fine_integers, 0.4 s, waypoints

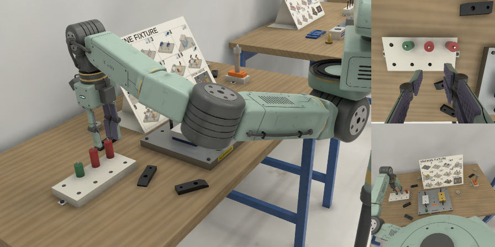R 750 145 122, -1 -1 -100, -28 -96 1, 39. Base. Camera 241 872 581, 33 -83 -45, -94 -35 -6
74965,14485,12174,31007,-4459,-162,3885,0,0,0

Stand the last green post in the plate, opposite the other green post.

80942,18702,10491,31100,-4477,0,3885,1,-19,0
